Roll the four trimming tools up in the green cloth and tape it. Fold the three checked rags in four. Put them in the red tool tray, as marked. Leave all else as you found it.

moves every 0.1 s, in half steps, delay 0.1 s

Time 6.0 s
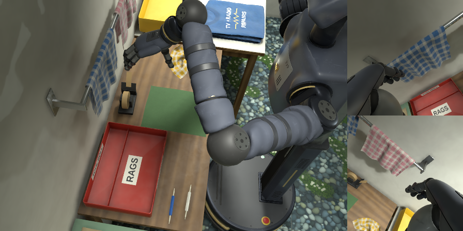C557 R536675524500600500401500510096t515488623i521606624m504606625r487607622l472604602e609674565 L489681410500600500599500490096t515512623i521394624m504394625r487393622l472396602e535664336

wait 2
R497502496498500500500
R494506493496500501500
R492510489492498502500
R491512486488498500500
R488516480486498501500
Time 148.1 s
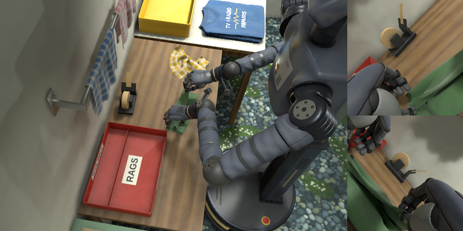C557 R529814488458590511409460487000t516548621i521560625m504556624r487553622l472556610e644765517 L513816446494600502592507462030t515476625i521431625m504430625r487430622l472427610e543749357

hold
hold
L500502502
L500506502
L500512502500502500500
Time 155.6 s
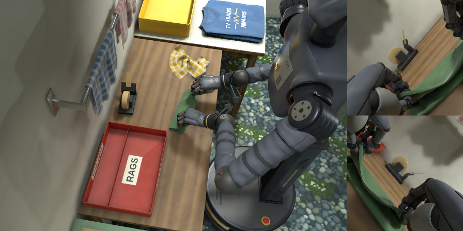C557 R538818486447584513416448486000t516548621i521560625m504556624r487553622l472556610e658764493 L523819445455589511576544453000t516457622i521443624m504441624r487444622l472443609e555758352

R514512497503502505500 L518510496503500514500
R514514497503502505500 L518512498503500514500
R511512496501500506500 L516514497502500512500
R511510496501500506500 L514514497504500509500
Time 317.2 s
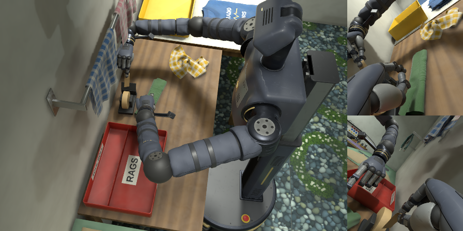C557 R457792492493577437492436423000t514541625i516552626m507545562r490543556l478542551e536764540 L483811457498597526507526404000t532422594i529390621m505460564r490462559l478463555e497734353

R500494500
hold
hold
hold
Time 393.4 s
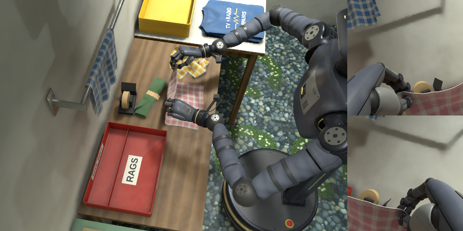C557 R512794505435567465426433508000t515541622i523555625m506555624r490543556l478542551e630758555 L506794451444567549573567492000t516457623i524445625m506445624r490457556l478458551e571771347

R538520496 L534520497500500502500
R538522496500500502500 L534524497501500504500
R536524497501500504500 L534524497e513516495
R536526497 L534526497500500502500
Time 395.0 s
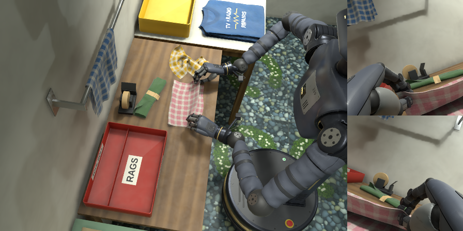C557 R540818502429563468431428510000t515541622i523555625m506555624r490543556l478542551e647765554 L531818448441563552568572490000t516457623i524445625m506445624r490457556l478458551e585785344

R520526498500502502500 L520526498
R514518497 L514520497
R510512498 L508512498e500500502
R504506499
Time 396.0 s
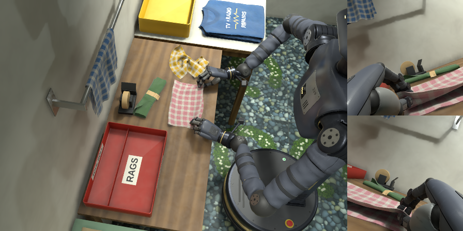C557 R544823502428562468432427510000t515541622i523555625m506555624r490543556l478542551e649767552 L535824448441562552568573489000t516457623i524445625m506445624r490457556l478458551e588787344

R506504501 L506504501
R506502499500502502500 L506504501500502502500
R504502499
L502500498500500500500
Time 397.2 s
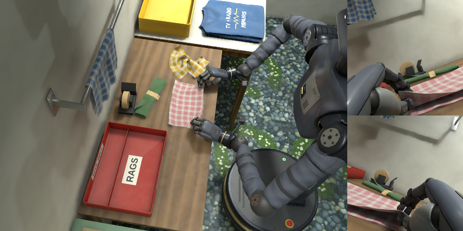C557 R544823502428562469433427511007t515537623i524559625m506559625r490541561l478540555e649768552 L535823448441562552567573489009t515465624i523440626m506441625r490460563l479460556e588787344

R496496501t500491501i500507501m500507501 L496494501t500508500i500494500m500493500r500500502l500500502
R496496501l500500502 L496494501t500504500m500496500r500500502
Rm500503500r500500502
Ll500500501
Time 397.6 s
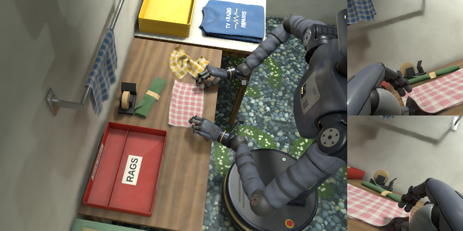C557 R543823502428562469433427511021t515529624i524565626m506565626r490540565l479539559e649767552 L535822448441562552567573489022t515471624i523435626m506435625r490460566l479460558e588787344

Rt500499500
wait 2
R504498499 L506500499l501501501
R510498498 L512500498
R520498498500498500500 L520500496
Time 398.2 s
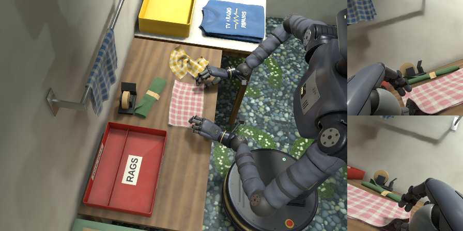C557 R544822502428562469433427511023t515528624i524566626m506566625r490540566l479540559e649767553 L536822448441562552567573489023t515472625i524435626m506435625r490460566l479461560e589787343

R530498498 L527500494
R536498499 L533498491
R537496501500500498500t500499500i500501500m500501500 L537496490t500501500i500499500m500499500e509502486
R535492503499500496500 L534494489500500498500e507500486
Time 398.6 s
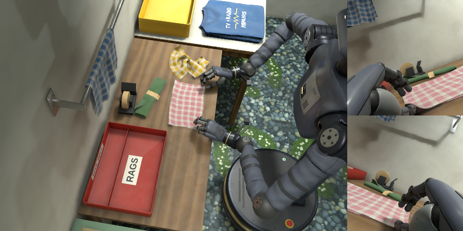C557 R550822502428562469433427510023t515528624i524566626m506566625r490540566l479540559e651765554 L541822446441562552567573489023t515472625i524435626m506434625r490460566l479461560e591788342

R532488506499500496500t500498500i500502500m500502500 L532490489499500494500t500502500i500498500m500498500e507498484
R532484506499500494500 L530484488499500494500
R530478508499500494500t500498500i500502500m500502500 L530478488499500494500t500502500i500498500m500498500
R529472510499498494500 L527472484499500494500
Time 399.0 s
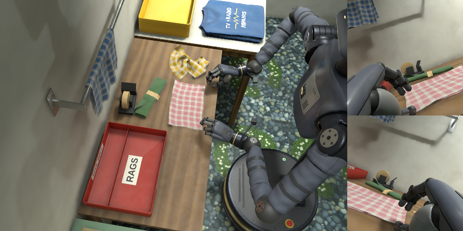C557 R558819503430564468430430511027t515526624i524568626m506568625r490540566l479540559e654758557 L548820444443564552570571489027t515474625i524433626m506432625r490460566l479461560e592788338

R525468513499498494500t500498500i500502500m500502500 L525468485499500494500t500502500i500498500m500498500
R521466514499500496500 L522466487501500494500
R517470513499500496500 L516470489
R512478510499500496500 L511478492500500498500
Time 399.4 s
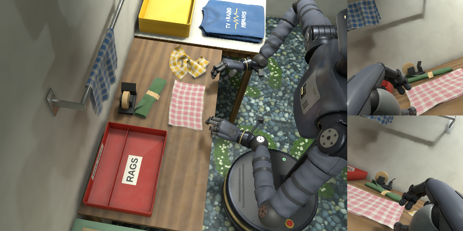C557 R563812506433567467427433511030t515524624i524570626m507570625r490540566l479540559e655745562 L554812441446567552573568489031t514476625i524430626m506430625r490460566l479461560e594786333

R506486507 L507486493e494492493
R502492502
L500498500
R500500500
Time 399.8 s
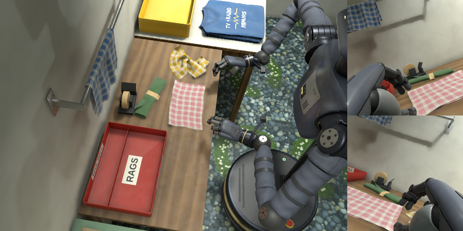C557 R564810507434567467426433511031t515524624i524570626m507570625r490540566l479540559e655741563 L555810440446567551573567488031t514476625i524430626m506430625r490460566l479461560e593785332

hold
Rt500499500 L500498500500500498500m500499500
R502498502 L498496500498502498500
R503496504t500498500i500502500m500502500 L495492503495506497500t501502500i500498500m500499500
R505492505500498502500 L489486506493512495500m500499500
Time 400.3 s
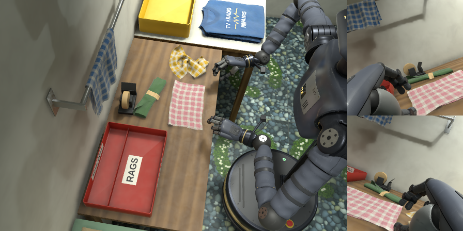C557 R564810508434567467426433511031t515523624i524570626m507570625r490540566l479540559e655741563 L555810440448568551574566487031t514476625i524430626m506429625r490460566l479461560e592784332

R508486509501498504500t500498500i500503500m500503500 L484482510491516494500t500503500i500497500m500498500
R510484510501498506500 L480478512486520491500
R511482512501498506500t500497500i500502500m500502500 L479474517483524489500t500503500i500498500m500497500
R511482512501498504500 L477474519483526489500t500502500
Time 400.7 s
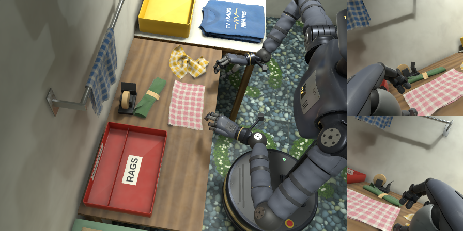C557 R566807509432566467428431510036t515522624i524573626m507573626r490540566l479540559e654736563 L551806442458575551575560472037t515479625i524427626m506428625r490460566l479461560e584776330

R511482512499498504500t500497500i500502500m500502500 L477476519485526489500t500503500i500498500m500497500e445438501
R513482512499498506500 L479480519483526489500t500502500i500498500e444434505
R511482512501498506500t500497500i500503500m500503500 L477484519483524489500t500503500i500497500m500498500e445432511
R508482511501496506500 L478486523483524489500t500502500
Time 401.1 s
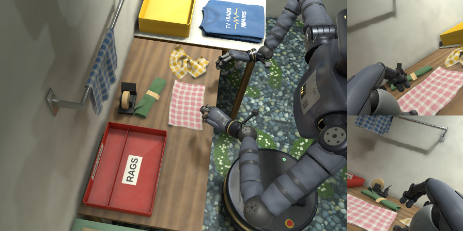C557 R568803512430563466431428509042t514518624i524575626m507575626r490540566l479540559e654730564 L547802446474584548572550451042t515482625i524425626m506424626r490460566l479461560e573763331

R508484511i500502500m500502500 L478488523483526489500t500502500i500497500m500498500
R506484511501498504500 L479492525483526489500
R506484511501500506500 L477496525484526493500t500502500i500498500m500498500
R506486509501500506500 L477500527483526497500m500498500
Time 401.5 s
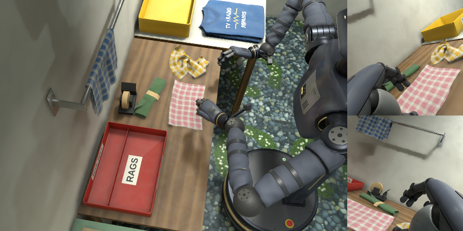C557 R570800514429561465433426507046t514517624i524577626m507577626r490540566l479540559e653727564 L544800451487590542565540435047t515484625i524422626m507422626r490460566l479461560e565752335

R507488507501500504500 L477502529484526499500t500503500i500498500m500498500
R506490507501500504500 L476502533484526501500
R506490507501500506500 L474502534484526501500t500502500i500498500m500498500
R506490507 L475504536484528501500
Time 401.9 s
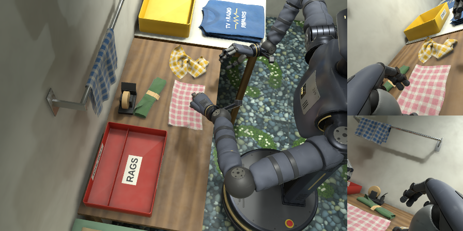C557 R571797516427559466435424507046t514517624i524577626m507577626r490540566l479540559e652724565 L539801457495594533551530420051t515486625i524420626m507420626r490460566l479461560e557736345

R506490507501500504500 L475508538484528501500t500502500i500498500m500498500
R506490507501500504500 L477510537484526501500
R506490507501502506500 L477510537484526501500t501502500i500498500m500498500
R504488507 L475510538484526503500e524416648
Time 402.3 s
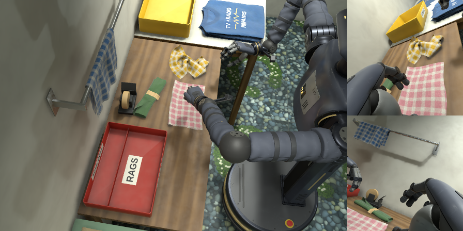C557 R572795517425557466438422506046t514517624i524577626m507577626r490540566l479540559e652722565 L534803464500598522534521408055t514488625i524418626m507418626r490460566l479461560e552716367

R504486509501500504500 L477510537484526503500t500502500i500498500m500497500e528458625
R504484509501500506500 L485514534484528501500t500502500m500498500e520500588
R504482509 L486518530482528502500t500503500i500498500m500498500e512524559
R502478512501500504500 L489524525482526502500t500502500e507538545
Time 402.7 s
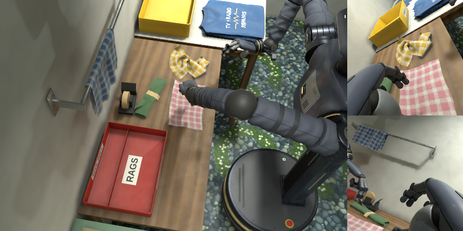C557 R573791520422554467441419506046t514517624i524577626m507577626r490540566l479540559e651718564 L529805473501600509511509401060t515490625i524416626m507415626r490460566l479461560e558707395

R503474516501502506500 L493528524486526503500e506546540
R504468522502504512500 L498542519490524502500e500564529
R503460526505504513500 L499552515494522501500e499574515
R502466522504502511500 L500548508496516501500e500564510
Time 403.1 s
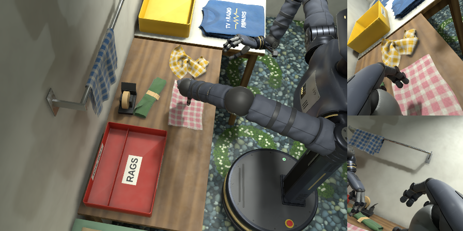C557 R574785524419550469446416506046t514517624i524577626m507577626r490540566l479540559e650712564 L527813477500600499493499400062t515492625i524415626m507415625r490460566l479461560e558720402

R500476512502502508500 L499532504498510500500e502546508
R501488506 L500514500
L500504500
hold
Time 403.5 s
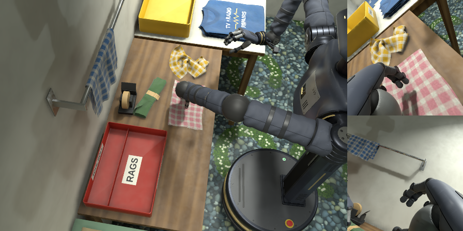C557 R574781526416546471450413505046t514517624i524577626m507577626r490540566l479540559e649710563 L527819478500600497486497401062t515492625i524415626m507415625r490460566l479461560e559726403

L500500500
L502502500
L500508500
L500516500
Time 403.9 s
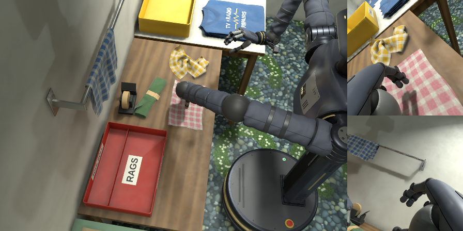C557 R574781526416546471450413505046t514517624i524577626m507577626r490540566l479540559e649710563 L527819478500600497486497401062t515492625i524415626m507415625r490460566l479461560e559726403

L500522500e500526500
L500522500e499530494
L500522498
L500520498
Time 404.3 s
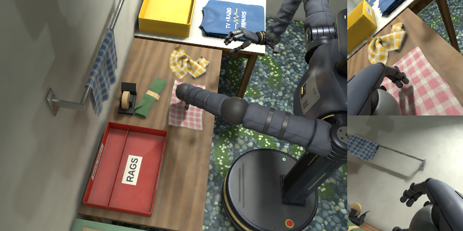C557 R574781526416546471450413505046t514517624i524577626m507577626r490540566l479540559e649710563 L527824478500600497486497401062t515492625i524415626m507415625r490460566l479461560e559732402

L502514500
hold
hold
hold
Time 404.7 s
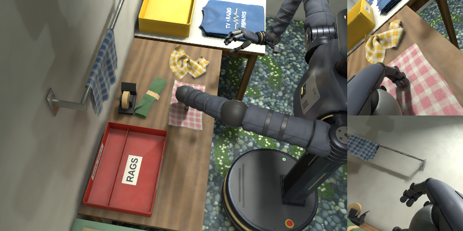C557 R574781526416546471450413505046t514517624i524577626m507577626r490540566l479540559e649710563 L527826478500600497486497401062t515492625i524415626m507415625r490460566l479461560e559733402

hold
L498502500
L498506500e501512496
L500506500e500512492
L500506498500500502500e498510490
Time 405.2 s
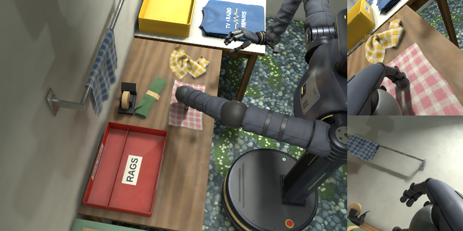C557 R574781526416546471450413505046t514517624i524577626m507577626r490540566l479540559e649710563 L527827478500600498486498401062t515492625i524415626m507415625r490460566l479461560e559735402

L500508498e499510494
L500500500500500500500i500499500m499499500e500498502
hold
hold
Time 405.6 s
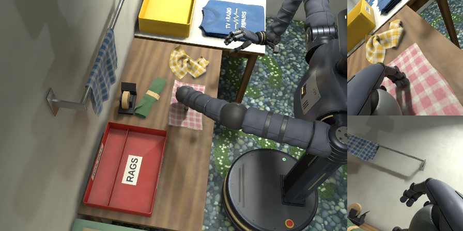C557 R574780526416546471450413505046t514517624i524577626m507577626r490540566l479540559e649710564 L527827478499600498486498401063t515492625i524414626m506414625r490460566l479461560e559735401

hold
hold
hold
hold
L500504498m501500501
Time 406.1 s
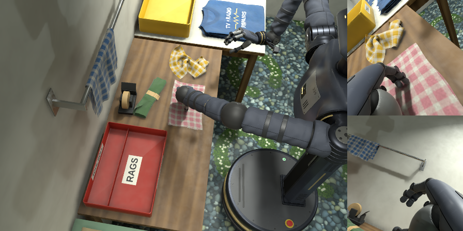C557 R574781526416546471450413505046t514517624i524577626m507577626r490540566l479540559e649710564 L527827478499600498486498401063t515492625i524414626m506414625r490460566l479461560e559735401

L502506498
L502508498
hold
hold
Lt500498500i500502500m500502500
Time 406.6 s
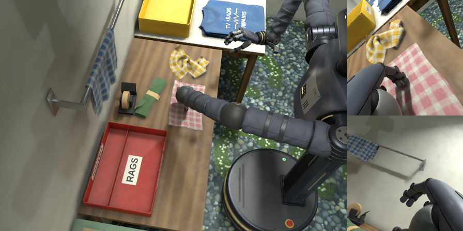C557 R574780526416546471450413505046t514517624i524577626m507577626r490540566l479540559e649710564 L527827478499600499486499401062t515492625i524415626m506415625r490460566l479461560e559735401

L502510498t500496500r500500499l500500499
Lt500499500l500499500
Lt500495500i500503500m500503500
Lt501489499i499506500m500506499r500500497l500500498
Lt501483498i499510500m500510499l500500497
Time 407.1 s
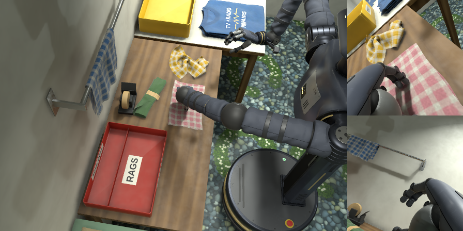C557 R574780526416546471450413505046t514517624i524577626m507577626r490540566l479540559e649710564 L527827478499600499486499401057t515488625i524415625m506416625r490460566l479460559e559736401

Lt501484498i499511500m500510499r500500497
L499510496t500491499i500511500m500507500r500500497l501499498
Lt500498500i500509499m500504500
Lt499503500i500505499m500501500r500500499l500500499
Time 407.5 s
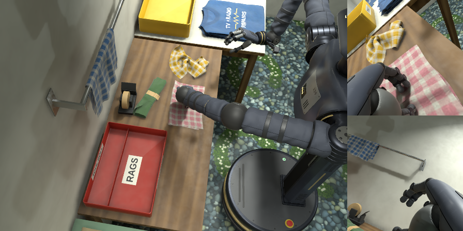C557 R574780526416546471450413505046t514517624i524577626m507577626r490540566l479540559e649710564 L527827478500600499486499401031t516472623i523424625m506428624r491460561l479460556e559736401

Lt499509501i500499500m500496501r500500502l500500502
Lt499512501i500496500m500493501
Lt500511501i500496501m500493501l500500503
Li500496501m500494501r500500502
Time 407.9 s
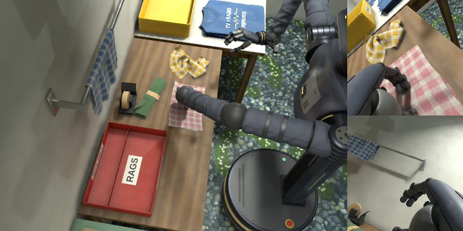C557 R574780526416546471450413505046t514517624i524577626m507577626r490540566l479540559e649710564 L527827478500600499486499401042t515481624i523423625m506425624r491460563l479460557e559736401

Li500496501m500494501
Lm500495501r500500502l500501501
Lt500499500i501497501m500497501
hold
L500508500t500497500i500500501m500501501
Lt500494500i500502500m500502500
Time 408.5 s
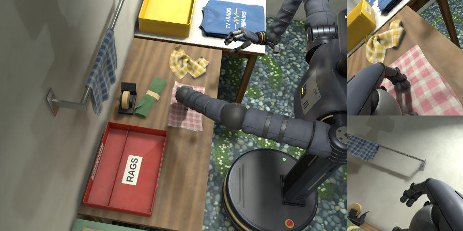C557 R574780526416546471450413505046t514517624i524577626m507577626r490540566l479540559e649710564 L527827478499600499486499401048t515485624i524423625m506421625r491460565l479461560e559736401

Lt500487499i499506499m500506499r499499498l500500498
Lt501483497i499509498m500508498r500500497l501500497
Lm500507499r500500497
L499508496t500495499i500506500r500500497l501499497
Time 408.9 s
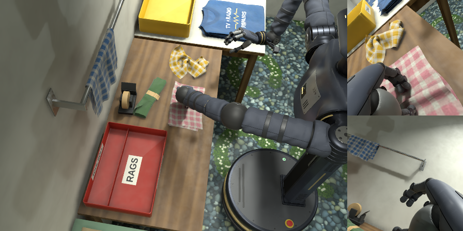C557 R574781527416546471450413505046t514517624i524577626m507577626r490540566l479540559e649710564 L527827478500600499486499401027t516470623i523429624m506428624r490460563l479461557e559736401

L499508496t499501501l500500498
Lt499504502i500501501m500500501r500500499l500500499
Lt499507502i500498501m500498501r500500502l500500502
Lt500509501i501496501m500497501l500500503
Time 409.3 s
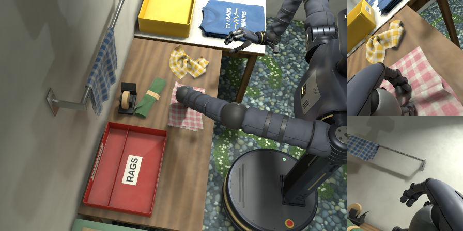C557 R574780526416546471450413505046t514517624i524577626m507577626r490540566l479540559e649710564 L527827478499600499486499401025t515470623i523431625m506430624r490460561l479461555e559736401

Lt500508501i501495501m500496501r500500502l500500503
Lt500506501r500500502
Lt500503500i501497501m500499501r500500502l500500502
Lm500499501r500500502
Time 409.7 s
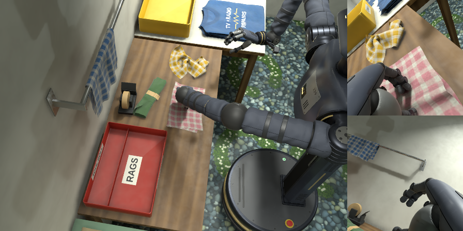C557 R574780526416546471450413505046t514517624i524577626m507577626r490540566l479540559e649710564 L527827478499600499487499401035t515479624i524430625m506429625r490460565l478461559e559736401

L502508500t500499500i500499501m500501501
Lt500493499i500501500m500501500
L502508498t501486498i500504500m500504499r500499498l501500497
Lt501482496i499507499m500507498r500500497
Lm500507498
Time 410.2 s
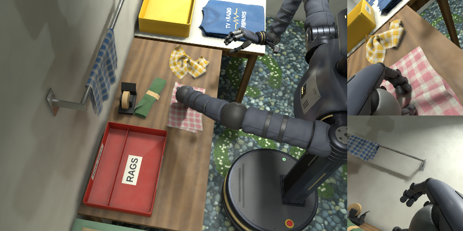C557 R574781526416546471450413505046t514517624i524577626m507577626r490540566l479540559e649710564 L527827478499600499486499401019t516467622i523433625m506433624r490460564l479461558e559736401

Li500506499m500505499r500500497l501500497
Lt500499500r500500497
Lt500503502i500501500m500500501l500500498
L500508498m500500501r499500497l500500498
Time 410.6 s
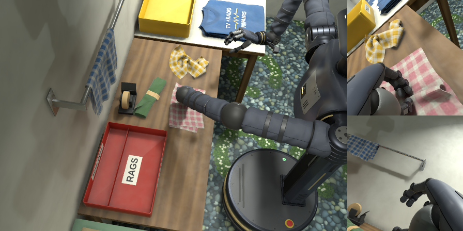C557 R574780526416546471450413505046t514517624i524577626m507577626r490540566l479540559e649710564 L527827478500600498486498401008t516461621i523438624m506437623r491460560l479461555e559736401

Ll500500498
Li500501500m500501500r500499498l500499498
Lt500497499i500502500m500502499
Lt500496499i500503500m500503500r500499499l500499499
L499508496t500491497i500505499m500504499r499499499l500499499
Lm500504499
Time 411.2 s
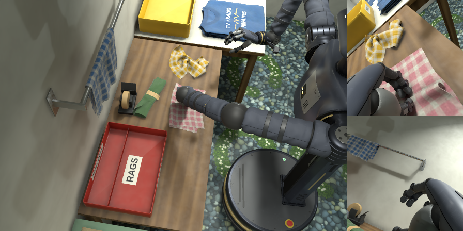C557 R574780526416546471450413505046t514517624i524577626m507577626r490540566l479540559e649710564 L527827478500600498486498401005t516460622i523440624m506440623r490459558l479459552e559736401

Lt501493498i500504500m500504499r500499499l500499499
L499508496r500499499
Lt500497499i499503500
Lt500496499m499502500r500499499
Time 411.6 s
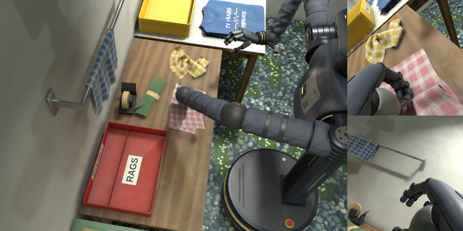C557 R574780526416546471450413505046t514517624i524577626m507577626r490540566l479540559e649710564 L527827478499600498486498401000t516454620i523444623m506444622r490458556l478458551e559736401

L499510496i499503500
Lm500503500
Lt501495498i500504499m500503499
Lt501494498i500504499
L499510496
hold
L499508496i499504499m500503499
Lt501494498
hold
Li499505499
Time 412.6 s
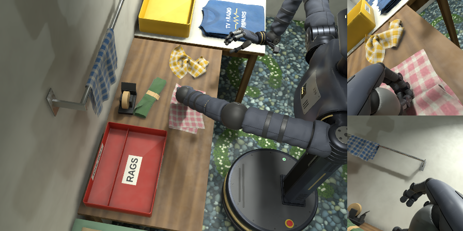C557 R574780526416546471450413505046t514517624i524577626m507577626r490540566l479540559e649710564 L527827478500600498486498401000t516454621i523446624m506446623r490457556l478458551e559736402

Lt501493498
Lm500503499
hold
Lt501492497i499506498m500504499
hold
Lm500504498
hold
Lt501495498i500504499m500502499r500500502l500501501
Lt500504501i500499500m500497501r500501504l501503503
Lt499513503i501494501m500493502r500502508l501502507
L501508496t499513502i501493501m500493501r500501505l501501505
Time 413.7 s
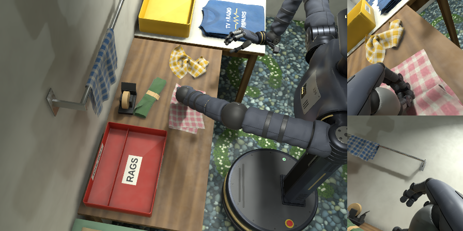C557 R574780526416546471450413505046t514517624i524577626m507577626r490540566l479540559e649710564 L527827478500600498486498401000t516456622i523445624m506445624r490458559l478460553e559736402

L499506496t500513502i501492501m500494501l500500503
L500506498t500512502i501492502m500495501r500500502l500500502
Lt500512502i501492502
Lt500514502i501489502m500492502r500500502l500500502
